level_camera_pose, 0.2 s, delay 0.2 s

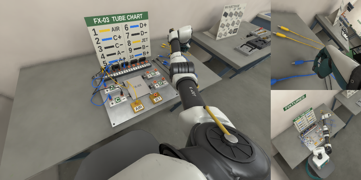R 392 447 675, 1 100 0, 74 0 67, 0, tips 18 40 106, 20 49 107, 7 44 63, -10 43 56, -22 42 51. Base. Head -27 48. Camera 486, 6 84 55, 100 -7 0
R598612419501600500574500567000t500500500i500500500m500500500r500500500l500500500 B500500500 E500500

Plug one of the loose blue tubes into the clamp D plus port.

R599614418501600500574500567000t503521485i505480484m500500501r500500499l501499500
